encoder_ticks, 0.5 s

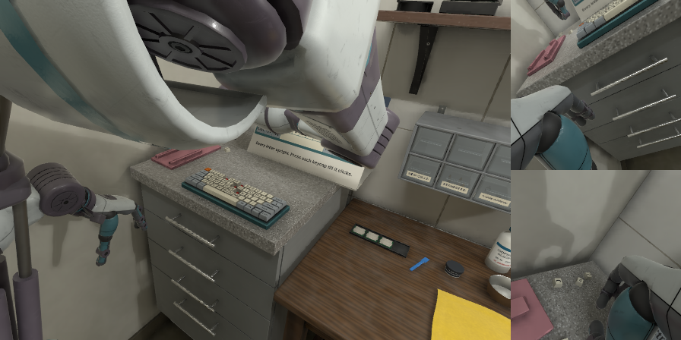R joints 68 16 -75 81 24 -62 56, 802 106 924, 14 3 -99, 96 23 14, 9, tips 24 38 133, 26 80 135, 9 54 93. L joints -30 19 -9 137 -5 -60 22, 292 199 783, 2 2 -100, -100 1 -2, 119, tips 22 14 152, 30 -130 154, 6 -130 154. Torso joints 560. Base. Camera -162 -305 1332, 84 28 -47, 35 -93 7
2827,2236,1196,2967,2326,1348,2687,9,24,38,133,26,80,135,9,54,93,1707,2263,1950,3611,1987,1366,2294,119,22,14,152,30,-130,154,6,-130,154,560,0,0,2048

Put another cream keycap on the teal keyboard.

2874,2094,1196,2702,2365,1459,2608,9,24,38,133,26,79,135,9,54,93,1706,2263,1949,3611,1986,1366,2294,119,21,14,152,30,-130,154,6,-130,154,560,0,0,2048
